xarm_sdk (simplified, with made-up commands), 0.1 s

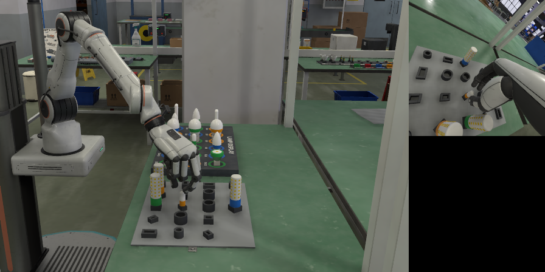R 575 -407 86, 0 -1 -100, 87 -49 0, 28, tips 22 42 177, 34 91 178, 9 91 178, -14 57 94, -30 55 84. Base. Camera 678 -1632 662, -3 95 -32, 100 3 1
arm.set_servo_cartesian([575.3, -407.5, 86.4, 179.8, 0.3, 60.7])
arm.set_gripper_position(173)
arm.move_thumb(21.6, 42.3, 176.9)
arm.move_index(33.8, 91.2, 177.7)
arm.move_middle(8.7, 91.5, 177.8)
arm.move_ring(-13.7, 56.8, 93.6)
arm.move_little(-30.2, 55.2, 84.3)
base.move(0.0, 0.0, 0.0)

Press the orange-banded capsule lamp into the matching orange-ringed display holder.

arm.set_servo_cartesian([575.1, -406.9, 70.5, 179.9, 0.2, 60.7])
arm.set_gripper_position(113)
arm.move_thumb(21.6, 48.3, 176.9)
arm.move_index(33.8, 87.2, 177.7)
arm.move_middle(8.7, 86.5, 177.8)
arm.move_little(-29.3, 54.5, 83.6)
base.move(0.0, 0.1, 0.0)
